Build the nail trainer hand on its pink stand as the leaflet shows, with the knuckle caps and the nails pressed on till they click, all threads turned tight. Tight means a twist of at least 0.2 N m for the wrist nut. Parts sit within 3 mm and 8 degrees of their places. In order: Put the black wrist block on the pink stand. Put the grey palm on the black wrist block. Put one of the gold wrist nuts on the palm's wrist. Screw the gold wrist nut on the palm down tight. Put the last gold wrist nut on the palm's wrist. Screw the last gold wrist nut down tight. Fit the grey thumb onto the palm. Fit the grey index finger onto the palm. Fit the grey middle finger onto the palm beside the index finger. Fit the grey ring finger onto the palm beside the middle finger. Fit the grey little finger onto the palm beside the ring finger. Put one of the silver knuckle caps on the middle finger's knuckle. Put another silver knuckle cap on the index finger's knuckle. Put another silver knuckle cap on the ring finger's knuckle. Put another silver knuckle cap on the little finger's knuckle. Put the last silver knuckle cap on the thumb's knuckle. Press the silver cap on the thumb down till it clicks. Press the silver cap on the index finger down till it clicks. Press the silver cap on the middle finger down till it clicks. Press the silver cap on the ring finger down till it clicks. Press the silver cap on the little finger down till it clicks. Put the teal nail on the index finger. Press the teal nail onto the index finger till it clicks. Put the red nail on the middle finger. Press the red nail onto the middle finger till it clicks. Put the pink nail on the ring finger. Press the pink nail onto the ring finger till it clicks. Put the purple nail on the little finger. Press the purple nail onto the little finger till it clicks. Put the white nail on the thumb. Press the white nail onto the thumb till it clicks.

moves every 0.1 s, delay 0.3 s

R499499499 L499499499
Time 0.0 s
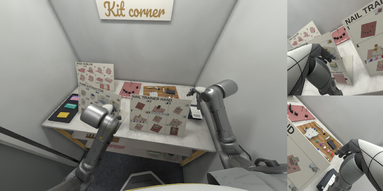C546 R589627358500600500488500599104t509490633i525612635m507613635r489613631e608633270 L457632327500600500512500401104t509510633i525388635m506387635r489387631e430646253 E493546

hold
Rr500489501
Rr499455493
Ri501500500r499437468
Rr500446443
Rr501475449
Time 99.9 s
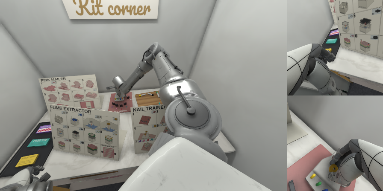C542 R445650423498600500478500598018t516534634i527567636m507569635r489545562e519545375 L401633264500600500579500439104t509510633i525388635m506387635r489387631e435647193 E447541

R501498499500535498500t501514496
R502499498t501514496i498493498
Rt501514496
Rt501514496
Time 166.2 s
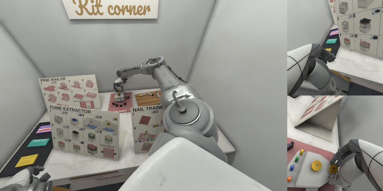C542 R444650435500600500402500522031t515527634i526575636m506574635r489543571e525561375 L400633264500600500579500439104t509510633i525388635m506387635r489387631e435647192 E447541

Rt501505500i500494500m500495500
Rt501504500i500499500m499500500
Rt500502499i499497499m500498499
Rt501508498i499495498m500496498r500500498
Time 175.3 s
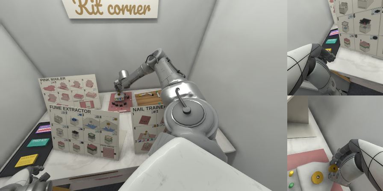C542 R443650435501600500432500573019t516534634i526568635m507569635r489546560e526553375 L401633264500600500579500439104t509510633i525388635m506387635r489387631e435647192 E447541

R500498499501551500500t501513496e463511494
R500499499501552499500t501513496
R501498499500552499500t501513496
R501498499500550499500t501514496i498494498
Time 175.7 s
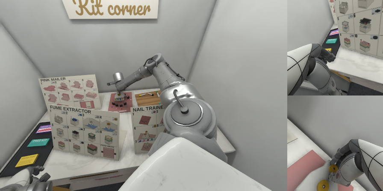C542 R443650435500600500479500598019t516533634i526568635m507569635r489546560e522559375 L400633264500600500579500439104t509510633i525388635m506387635r489387631e435647192 E447541

R501498499500549499500t501514496m499495498e436523476
R501498498500539498500t501515496i499495499
R501498497500521499500t501515496
Rt501515496
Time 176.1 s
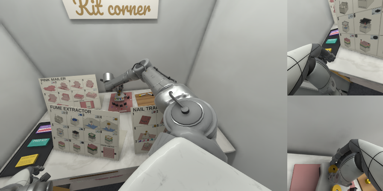C542 R443650435499600500550500587019t516532634i526566635m507568635r489546560e504565371 L401633264500600500579500439104t509510633i525388635m506387635r489387631e435647193 E447541

R503498497500501499500t501511497i499496499
Rt501513496i499495498
Rt501514496
Rt500508498i499497499m500497499
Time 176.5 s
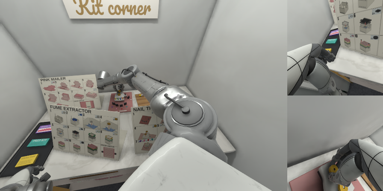C542 R443650435499600500577500564018t516533634i526566635m506569635r489546560e491569365 L401633264500600500579500439104t509510633i525388635m506387635r489387631e436647193 E447541

Rt500501500i500499500m500499500
Rt500499500i500501500m500501500
Ri500501500
Rt500500499i500501500m500501500
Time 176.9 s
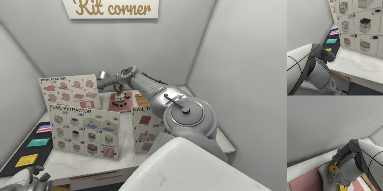C542 R443650435500600500577500563019t516533634i526567635m506569635r489546560e490570364 L401633264500600500579500439104t509510633i525388635m506387635r489387631e435647193 E447541

Rt500500499i500502500m500502500
Rt499496500i500504500m500505500
Ri500504500m500504500
Rm500502500
Rt500499500i500503500r500498504
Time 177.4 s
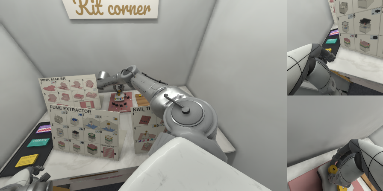C542 R443649435500600500577500563023t515530634i526568635m506570635r489546560e490570364 L401633264500600500579500439104t509510633i525388635m506387635r489387631e435647193 E447541

R501498498500491500500r500497507
R501498499500474500500r500497507
R502498498500459501500r500499506
R502499497500452501500m500501500r500500505e551479519
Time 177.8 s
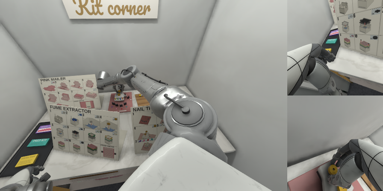C542 R443650435501600500577500563030t515527634i526573635m506574635r489546561e490570364 L401633264500600500579500439104t509510633i525388635m506387635r489387631e435647193 E447541

R502499497499450501500
R500498498499449501500
R500498498499448501500
R501499498499448501500e533490504
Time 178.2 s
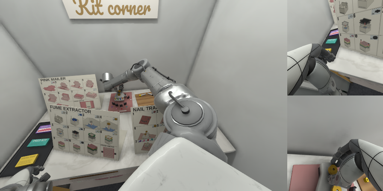C542 R443650435501600501537499593031t515527634i526574635m506574635r489543569e507562372 L401633264500600500579500439104t509510633i525388635m506387635r489387631e435647193 E447541

R502498498500451501500
R501497498500462502500
R501498499499471502500
R501498499499476501500e490486500
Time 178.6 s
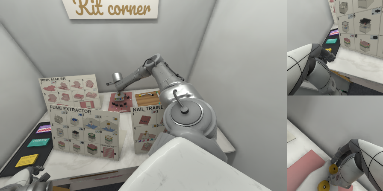C542 R443650435502600500464501593031t515527634i526574635m506575635r489543571e523558375 L401633264500600500579500439104t509510633i525388635m506387635r489387631e435647193 E447541

R501498499500477501500e482484499 Le499499502
R501497500500480500500e484491498
R500497499500482500500
R500499496500482500500
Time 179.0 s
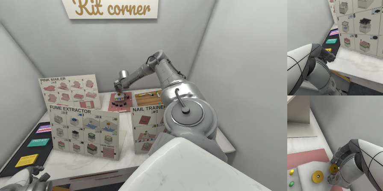C542 R443650435501600500425501566031t515527634i526574635m506575635r489543571e525553376 L400633264500600500579500439104t509510633i525388635m506387635r489387631e435647193 E447541

R501499496500481500500
R502498497500481499500
R501498498500483499500
R500498498500490500500
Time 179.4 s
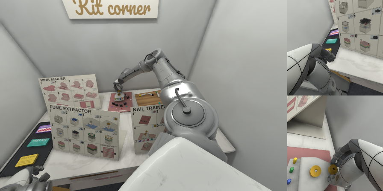C542 R444649435500600500410500543031t515527634i526574635m506575635r489543571e524553376 L401633264500600500579500439104t509510633i525388635m506387635r489387631e435647193 E447541

hold
hold
Rt500502500i500498500m500499500
Rt501505500i500495500m500496500
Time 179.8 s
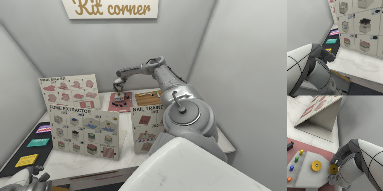C542 R444649435500600500402500522031t515527634i526574635m506575635r489543571e525562375 L400633264500600500579500439104t509510633i525388635m506387635r489387631e435647193 E447541

hold
Rt501504500i500495500m500496500
Rt501504500i500495500m500499500
Ri499495500m500501500
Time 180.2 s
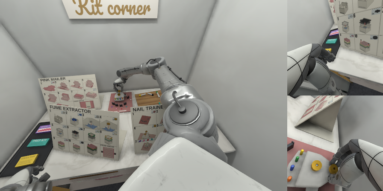C542 R444649435500600500402500522026t515530634i526571635m506572635r489543571e525562375 L400633264500600500579500439104t509510633i525388635m506387635r489387631e435647193 E447541

Rt500499500i499499500m501500500
Rt500504499i499497499m500497499r500500499
Rt501509497i499495498m500494498r500500497
Rt500506499i499496499m500497499
R501498498500502500500t500506498i499496498m500497499r500500497
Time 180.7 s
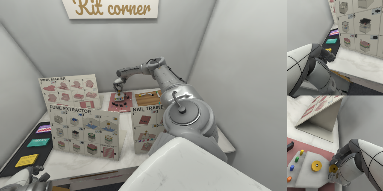C542 R444649435500600500402500522022t516532634i526568636m507572635r489543571e525562375 L401633264500600500579500439104t509510633i525388635m506387635r489387631e435647193 E447541

R501498498500508500500t500507498i499495498m500496499r500500497
R501498499500514500500t500508498r500500497
R501498499501517500500t500509498i499494499m500495499r500500497
R500498499501518500500t500509497m500495498r500501497
R501498499501518500500t500510497i499493498m500494498r500501497
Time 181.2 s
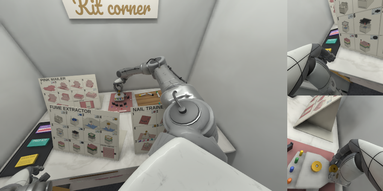C542 R444649435500600500404500526019t516534634i526568635m507571635r489543567e525560375 L401633264500600500579500439104t509510633i525388635m506387635r489387631e435647193 E447541

R501499498500519500500t500512497r500501497e495490500
R501499497500521500500t500512497r500501498
R501499497500523500500t500512496r500501498e513518500
R501499498500524501500t500511497r500502499
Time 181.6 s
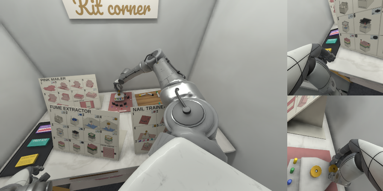C542 R444649435501600500413500550019t516534634i526567636m507570635r489544563e523551376 L401633264500600500579500439104t509510633i525388635m506387635r489387631e435647193 E447541

R501498499501526501500t500511497
R501498499501535500500t500511497i498493498
R501499499500545500500t500511497
R500499499500550500500t500511497e467512496
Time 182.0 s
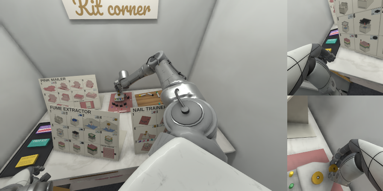C542 R443650435501600499433501574018t516535634i526568635m507570635r489546561e527556375 L401634264500600500579500439104t509510633i525388635m506387635r489387631e435647192 E447541

R501498499501551500500t500511497
R501498499501551499500t500512497
R501498499500551499500t500512496e444517486
R501498499500550499500t501513496m499495498
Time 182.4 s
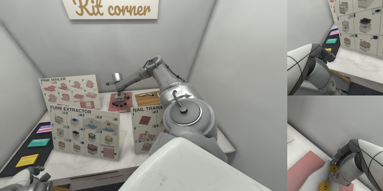C542 R443650435500600499486501599018t516534634i526567635m507570635r489547561e521561375 L401634264500600500579500439104t509510633i525388635m506387635r489387631e435647192 E447541

R501498499500547498500t501513496
R501498498500532498500t501514496i499495499
R502498497t501514496
Rt500514496
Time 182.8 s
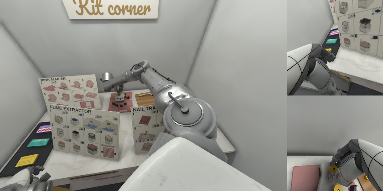C542 R443650435499600500556501583019t516533634i525566635m507569635r489547561e502566370 L401633264500600500579500439104t509510633i525388635m506387635r489387631e435647193 E447541

R503498498501500500500t500513496
Rt500513496
R502498497500500500500t500513496
Rt500514496
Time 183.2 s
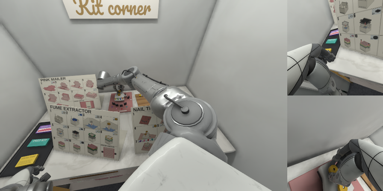C542 R443650435500600500577500564018t516533634i525567636m506569635r489547561e491571364 L401633264500600500579500439104t509510633i525388635m506387635r489387631e436647193 E447541

Rt500511497m500496499
Rt500505499i500498499m500498499
Rt500499500i500501500m500501500
hold
R501499498m500501500
Rt500500499i500501500m500502500
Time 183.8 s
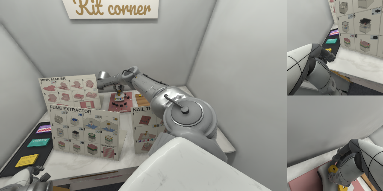C542 R443650435500600500578500563019t516532634i526567636m506569635r489547561e491571364 L401633264500600500579500439104t509510633i525388635m506387635r489387631e436647192 E447541

Rt500499500i500503500m500503500
Rt499497500i500505500m500504500
Rt499496500i500503500m500502500
Rt500498500i500502500r500499501
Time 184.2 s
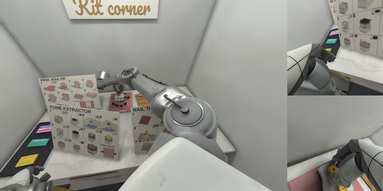C542 R443650435500600500577500563023t515530634i526569636m506571635r489547561e490571364 L401633264500600500579500439104t509510633i525388635m506387635r489387631e435647193 E447541

R501498498500499500500i500502500r500498505
R501498498500485500500r500499506
R501498498500467500500m500501500r500499506e540482520
R502498498500455500500r500499505
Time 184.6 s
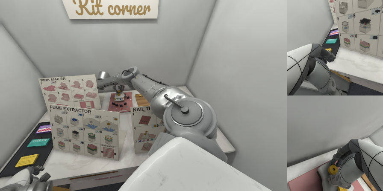C542 R443650435500600500577500564030t515527634i526572636m506573635r489546561e490571364 L401633264500600500579500439104t509510633i525388635m506387635r489387631e435647193 E447541

R502498497500450501500r500498504
R502499497499449501500r500499503
R501498497499448501500e542487510
R500498498499448501500r500500501
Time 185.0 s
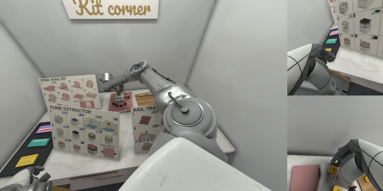C542 R443650435501600501539499592030t515527634i526574636m506574635r489544569e504565371 L401633264500600500579500439104t509510633i525388635m506387635r489387631e435647192 E447541

R500498498499448501500
R502498498500455501500e518491502
R502497499500465502500
R500497498499472502500
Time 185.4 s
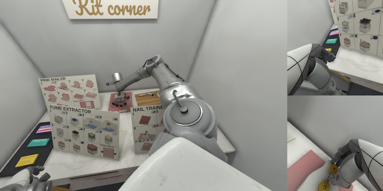C542 R443650435502600500466501594031t515527634i526574636m506574635r489543571e523560375 L400633264500600500579500439104t509510633i525388635m506387635r489387631e435647193 E447541

R500498498499474501500
R500497500500476500500
R500497500501479500500e490501499 Le499500501
R500497498500481500500
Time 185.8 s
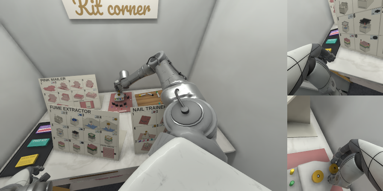C542 R443650435501600500425501566031t515527634i526574636m506574635r489543571e527555376 L400633264500600500579500439104t509510633i525388635m506387635r489387631e435647192 E447541

R502499497499481500500
R501498497500480500500
R501499497500483500500
R500498498500491500500
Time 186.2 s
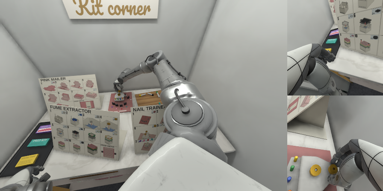C542 R444650435500600500408500540031t515527634i526574636m506574635r489543571e525555376 L401633264500600500579500439104t509510633i525388635m506387635r489387631e435647193 E447541

hold
hold
Rt500502501i500496500m500498501
R501499498t501504501i500494500m500496501
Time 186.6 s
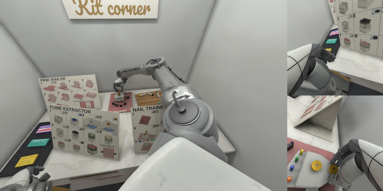C542 R444650435500600500402500522031t515527634i526574636m506574635r489543571e525562375 L400633264500600500579500439104t509510633i525388635m506387635r489387631e435647192 E447541

Rt501505500i500494500
Rt501506500i500494500m500494500
Rt501506500i500499500m500497500
Rm500499499
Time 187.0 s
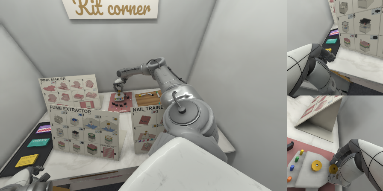C542 R444650435500600500402500522025t515530635i526570636m506572636r489543571e525562375 L400633264500600500579500439104t509510633i525388635m506387635r489387631e435647192 E447541

R501498498t500505498i499495498m500497498
Rt501509496i499491497m500493497r500501497
Rt501513495i498489497m500491497r500500497
Rt501513496r500500497
